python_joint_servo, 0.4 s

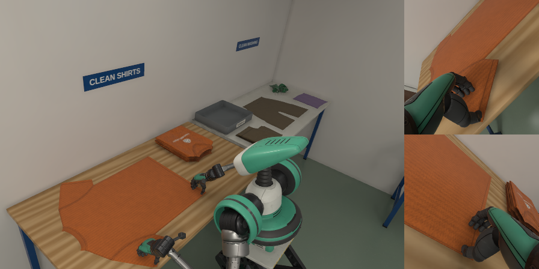R joints 74 45 -79 127 -146 87 -101, 466 -75 817, 0 0 -100, 100 0 0, 46, tips 15 16 124, 21 77 126, 4 77 125, -12 78 122, -28 80 109. L joints -20 23 49 137 59 -86 -21, 329 410 816, 1 1 -100, -98 19 0, 46, tips 15 -17 124, 21 -77 126, 4 -77 125, -12 -78 122, -28 -80 109. Torso joints 182. Base. Camera -260 989 1964, 49 -70 -51, -77 -63 11
right.servo_j([1.299, 0.787, -1.372, 2.215, -2.555, 1.519, -1.770])
right.gripper.move(0.046)
right.move_thumb(0.015, 0.016, 0.124)
right.move_index(0.021, 0.077, 0.126)
right.move_middle(0.004, 0.077, 0.125)
right.move_ring(-0.012, 0.078, 0.122)
right.move_little(-0.028, 0.080, 0.109)
left.servo_j([-0.345, 0.394, 0.861, 2.385, 1.035, -1.500, -0.369])
left.gripper.move(0.046)
left.move_thumb(0.015, -0.017, 0.124)
left.move_index(0.021, -0.077, 0.126)
left.move_middle(0.004, -0.077, 0.125)
left.move_ring(-0.012, -0.078, 0.122)
left.move_little(-0.028, -0.080, 0.109)
torso.move(0.182)
base.move(0.000, 0.000, 0.000)

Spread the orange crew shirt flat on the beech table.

right.servo_j([1.299, 0.782, -1.374, 2.203, -2.556, 1.512, -1.773])
right.gripper.move(0.036)
right.move_thumb(0.015, 0.021, 0.124)
right.move_index(0.021, 0.072, 0.126)
right.move_middle(0.004, 0.072, 0.125)
right.move_ring(-0.012, 0.073, 0.122)
right.move_little(-0.028, 0.074, 0.109)
left.servo_j([-0.341, 0.398, 0.851, 2.377, 1.028, -1.495, -0.368])
left.gripper.move(0.037)
left.move_thumb(0.015, -0.021, 0.124)
left.move_index(0.021, -0.072, 0.126)
left.move_middle(0.004, -0.072, 0.125)
left.move_ring(-0.012, -0.073, 0.122)
left.move_little(-0.028, -0.074, 0.109)
